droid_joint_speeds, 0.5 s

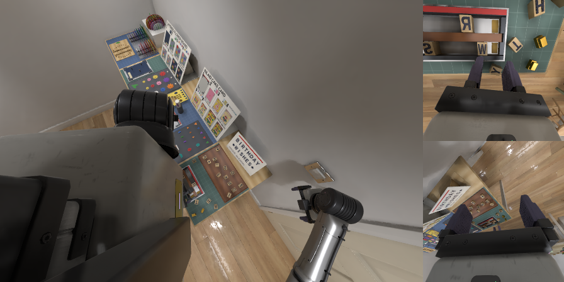R joints 48 6 -56 85 43 -107 58, 517 8 1169, 0 0 -100, 0 -100 0, 94. L joints -15 23 -84 98 -35 -81 -70, 14 70 884, 36 11 -93, 29 -96 0, 39. Torso joints 731. Base. Head 85 68. Camera 165 57 1775, 3 37 -93, 100 -9 0

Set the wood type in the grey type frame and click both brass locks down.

[0.00, 0.00, 0.00, 0.00, 0.00, 0.00, 0.00, 0.00, 0.07, -0.03, -0.16, -0.11, -0.12, 0.11, -0.20, 0.59, 0.000, 0.000, 0.000, 0.000, 0.00, 0.00]
